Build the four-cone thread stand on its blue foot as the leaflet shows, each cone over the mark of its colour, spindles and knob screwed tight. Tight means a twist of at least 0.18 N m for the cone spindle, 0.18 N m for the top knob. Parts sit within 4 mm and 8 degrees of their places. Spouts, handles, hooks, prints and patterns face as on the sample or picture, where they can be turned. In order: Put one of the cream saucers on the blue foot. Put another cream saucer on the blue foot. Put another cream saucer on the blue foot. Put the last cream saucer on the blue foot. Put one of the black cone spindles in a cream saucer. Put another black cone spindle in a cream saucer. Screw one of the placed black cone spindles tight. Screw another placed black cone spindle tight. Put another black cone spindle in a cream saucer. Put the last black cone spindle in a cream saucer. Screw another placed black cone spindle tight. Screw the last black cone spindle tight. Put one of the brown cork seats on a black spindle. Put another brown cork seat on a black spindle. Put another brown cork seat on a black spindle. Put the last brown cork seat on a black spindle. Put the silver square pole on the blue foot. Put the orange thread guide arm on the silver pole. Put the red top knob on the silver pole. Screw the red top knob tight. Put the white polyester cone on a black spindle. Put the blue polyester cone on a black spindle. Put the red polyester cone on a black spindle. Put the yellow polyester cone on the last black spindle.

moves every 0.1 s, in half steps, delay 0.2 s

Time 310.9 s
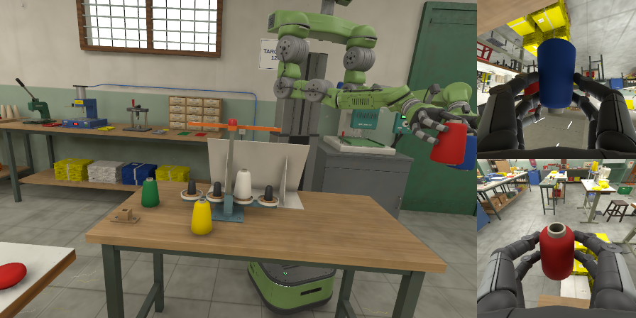C514 R632514406502534406400500498043t519471646i518531646m482535646r482467646e579489525 L669524433463558428589500455048t518531646i518467646m482470646r482528646e661489549

B504448437
B504444432
B504441427
B504438423
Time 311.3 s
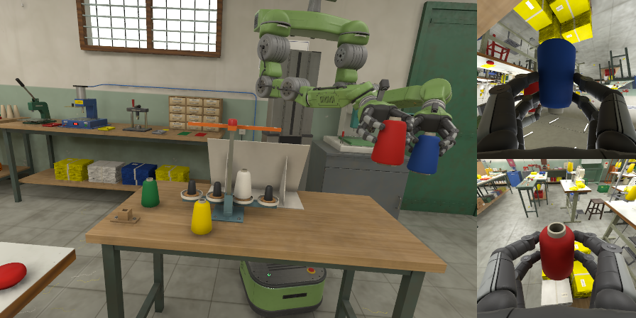C514 R582514396486534407401500515043t519471646i518531646m482535646r482467646e548489522 L622524416452558435580500440048t518531646i518467646m482470646r482528646e633489531

B504435419
B505432417
B504430414
B504429413
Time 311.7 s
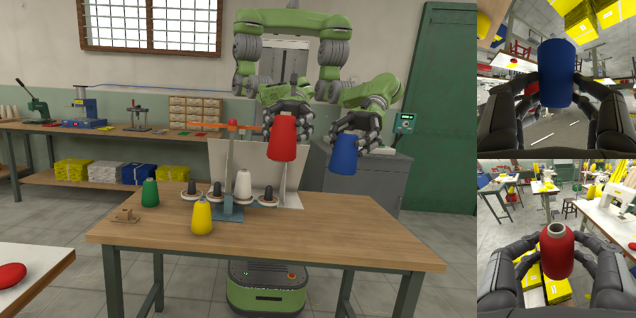C514 R523514394468534411406500534043t519471646i518531646m482535646r482467646e518489524 L567524406440559445567500426048t518531646i518467646m482470646r482528646e604489518

B504427411
B504427411
Lt501481494m499523494r499478494 B504428411
B504428411
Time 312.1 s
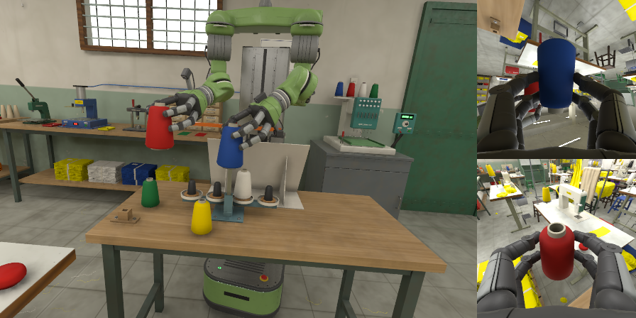C514 R439514411445534424419500558043t519471646i518531646m482535646r482467646e466489540 L484524411427559464544500410048t518531646i518467646m482470646r482528646e545489508

B504429413
B504431415
B504433418
B504436421
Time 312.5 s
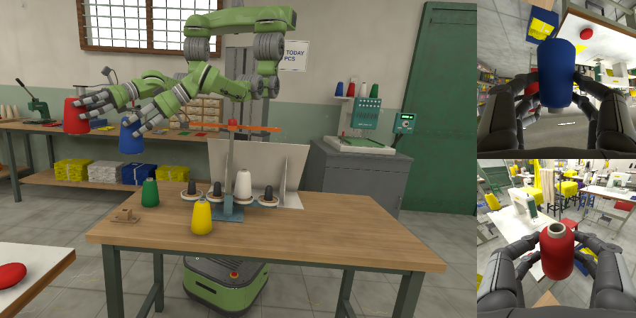C514 R370514447428534440436500577043t519471646i518531646m482535646r482467646e429489564 L414524435421559483520500402048t519531646i518467646m482470646r482528646e498490514

B504439425
B504442429
B504446434
B504451439
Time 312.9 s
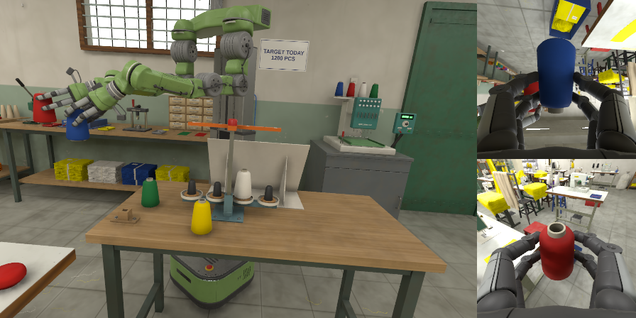C514 R318514492416534458455500589043t519471646i518531646m482535646r482467646e402489592 L358524471419559501498500400048t519531646i518467646m482470646r482528646e459489528

B504455444
B504460451
B504465457
B503471463
